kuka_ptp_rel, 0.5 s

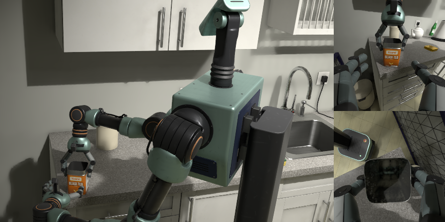R joints 47 -11 46 9 -98 -14, 613 -74 83, -11 26 -96, 92 39 0, 71, tips 0 -46 145, 12 42 146, -12 42 146. L joints 12 4 72 85 -68 -3, 569 55 100, 38 -91 -18, -92 -38 0, 98, tips 0 58 146, 12 -57 147, -12 -57 146. Torso joints 872. Camera -265 1072 950, 38 -85 -38, -90 -43 7

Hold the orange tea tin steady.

R: PTP_REL {A1 -0.08, A2 -0.03, A3 0.15, A4 -0.03, A5 -0.06, A6 0.01}
R: GRIP(81.8)
R: SET_thumb({thumb_x 0.0, thumb_y -5.0, thumb_z -0.1})
R: SET_index({index_x 0.0, index_y 7.5, index_z 0.0})
R: SET_middle({middle_x 0.0, middle_y 7.6, middle_z 0.0})
L: PTP_REL {A1 -0.06, A2 0.02, A3 0.09, A4 0.02, A5 0.00, A6 0.01}
L: GRIP(98.0)
